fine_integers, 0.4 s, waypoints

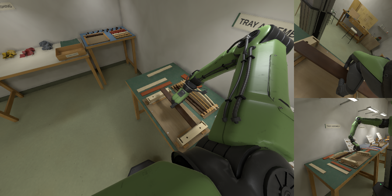R 396 -367 122, 8 -1 -100, -16 99 -3, 22, tips 17 21 107, 17 71 107, 6 44 66, -10 38 58. Base. Head -23 52. Camera 120 -30 694, 57 -24 -78, -39 -92 0
39632,-36711,12240,-2419,30513,-316,2175,1659,2059,10694,1698,7075,10750,636,4392,6606,-986,3793,5842,0,0,0,-3994,8990

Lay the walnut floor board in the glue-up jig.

39743,-36630,7823,-2407,30530,-132,723,1654,2670,10460,1878,6184,10443,635,4394,6597,-988,3814,5862,-2,0,2,-3992,8992
